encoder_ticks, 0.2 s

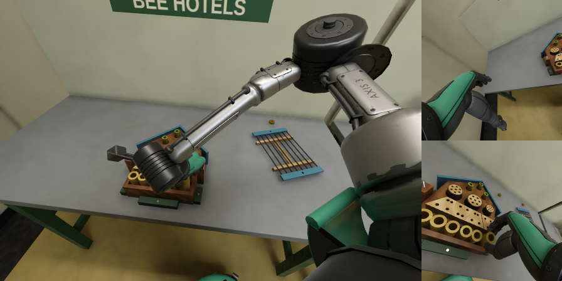R joints 110 32 -118 131 63 -97 144, 380 -116 102, 2 -1 -100, 71 -70 2, 23, tips 15 29 124, 24 66 125, 6 67 125, -10 43 56, -22 42 51. L joints 107 85 -61 117 94 -91 24, 410 331 396, 0 0 -100, -99 16 0, 96, tips 15 12 123, 21 -106 124, 4 -106 125, -13 -107 122, -28 -104 102. Torso joints 273. Base. Head -28 39. Camera 116 -40 511, 62 -37 -69, -47 -88 4
3299,2416,707,3533,2765,942,3688,23,15,29,124,24,66,125,6,67,125,-10,43,56,-22,42,51,3260,3012,1352,3379,3120,1013,2326,96,15,12,123,21,-106,124,4,-106,125,-13,-107,122,-28,-104,102,273,0,0,2048,1726,2494

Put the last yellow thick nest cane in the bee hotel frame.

3294,2415,702,3532,2757,945,3691,8,16,40,120,23,60,123,6,61,123,-10,42,56,-21,42,51,3260,3012,1352,3379,3121,1013,2326,96,15,12,123,21,-106,124,4,-106,125,-13,-107,122,-28,-104,102,273,0,0,2048,1727,2493
